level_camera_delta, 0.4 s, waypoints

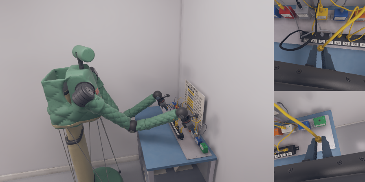R 382 908 1128, 46 88 5, 13 -1 -99, 13. L 239 946 1557, 45 87 20, 3 21 -98, 14. Base. Camera 1135, -3 42 91, 100 7 0

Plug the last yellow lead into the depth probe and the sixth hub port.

R567530504503500487487 L552536395482495485486 B500500500
